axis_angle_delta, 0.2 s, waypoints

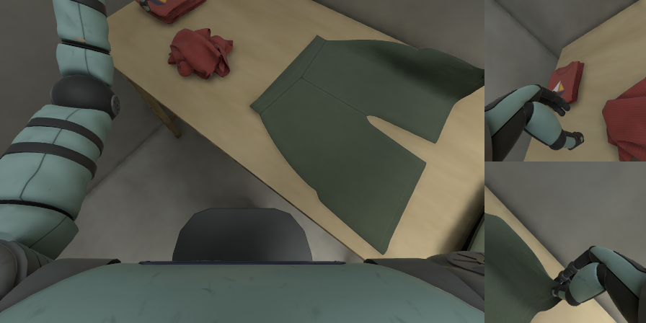R 546 -642 95, 8 -7 -99, 77 -62 11, 1, tips 13 25 104, 18 38 104, 3 39 106. L 730 247 146, 0 0 -100, -100 -9 0, 40, tips 13 -13 104, 18 -65 105, 4 -66 105. Base. Head 0 56. Camera 195 -1 417, 31 0 -95, 0 -100 0

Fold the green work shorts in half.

right position: -1.7 1.8 1.1; rotation: -0.51 -0.84 0.18 1.4; gripper: 0.0; thumb: 0.4 3.6 -1.8; index: -0.4 -2.1 -1.4; middle: 0.2 -1.3 -0.8
left position: 0.0 0.0 0.0; gripper: 4.0; thumb: 0.0 0.0 0.0; index: 0.0 0.0 0.0; middle: 0.0 0.0 0.1
base: 0.0 0.0 0.0
head: 0.1 0.0
